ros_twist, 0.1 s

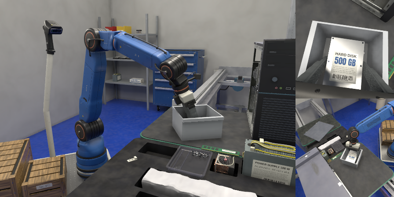R 687 -652 36, 38 -7 -92, -21 -98 -1, 101. Camera 191 -1426 404, 32 91 -27, 94 -34 -1

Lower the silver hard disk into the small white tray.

twist: {linear: {x: 0.003, y: -0.002, z: -0.032}, angular: {x: 0.00, y: 0.00, z: 0.00}}
gripper: {position: 0.091}
